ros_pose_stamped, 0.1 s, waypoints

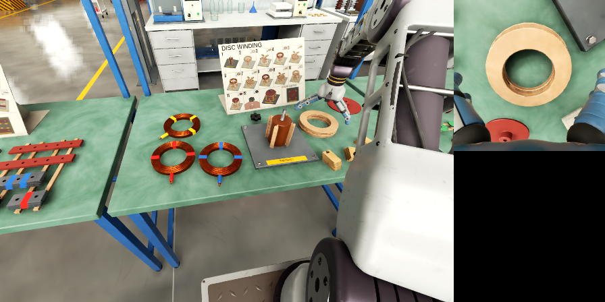R 883 -337 902, 0 0 -100, 64 76 0, 126, tips 18 -101 127, 18 103 129, -18 103 129, -18 -103 129. Base. Camera 294 176 1374, 68 -12 -72, -17 -99 0
pose: {position: {x: 0.8826, y: -0.3374, z: 0.9018}, orientation: {x: 0.343, y: 0.939, z: 0.000, w: 0.000}}
gripper: {position: 0.1261}
thumb: {thumb_x: 0.0184, thumb_y: -0.1011, thumb_z: 0.1273}
index: {index_x: 0.0184, index_y: 0.1027, index_z: 0.1286}
middle: {middle_x: -0.0184, middle_y: 0.1027, middle_z: 0.1286}
ring: {ring_x: -0.0184, ring_y: -0.1027, ring_z: 0.1286}
base: {forward: 0.0000, left: 0.0000, turn_left: 0.000}

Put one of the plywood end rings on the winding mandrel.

pose: {position: {x: 0.8840, y: -0.3396, z: 0.8691}, orientation: {x: 0.343, y: 0.939, z: 0.001, w: 0.000}}
index: {index_x: 0.0184, index_y: 0.1016, index_z: 0.1288}
middle: {middle_x: -0.0184, middle_y: 0.1017, middle_z: 0.1288}
ring: {ring_x: -0.0184, ring_y: -0.1016, ring_z: 0.1288}
base: {forward: 0.0000, left: 0.0001, turn_left: 0.000}
